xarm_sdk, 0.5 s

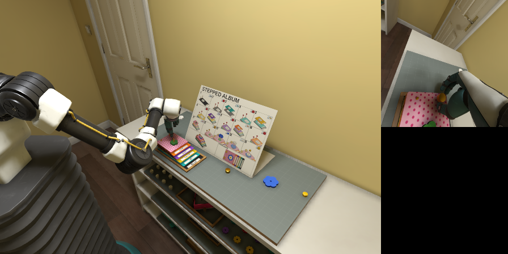R 476 -410 886, 0 0 -100, 93 36 0, 28, tips 15 25 124, 24 68 125, 6 67 125, -10 40 66, -21 39 59. Base. Camera -468 -675 1558, 82 14 -56, 11 -99 -8
arm.set_servo_cartesian([475.8, -410.1, 886.2, -180.0, 0.2, 111.1])
arm.set_gripper_position(244)
arm.move_thumb(14.5, 25.3, 124.2)
arm.move_index(24.0, 68.2, 125.1)
arm.move_middle(5.9, 67.5, 125.0)
arm.move_ring(-9.6, 40.1, 65.7)
arm.move_little(-21.1, 38.9, 59.5)
base.move(0.0, 0.0, 0.0)

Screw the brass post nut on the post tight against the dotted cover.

arm.set_servo_cartesian([476.0, -411.2, 885.7, -180.0, 0.0, 111.0])
arm.set_gripper_position(128)
arm.move_thumb(14.6, 30.4, 124.4)
arm.move_index(24.0, 60.8, 125.2)
arm.move_middle(5.9, 60.1, 125.0)
arm.move_ring(-9.6, 40.0, 65.5)
arm.move_little(-21.4, 39.3, 59.1)
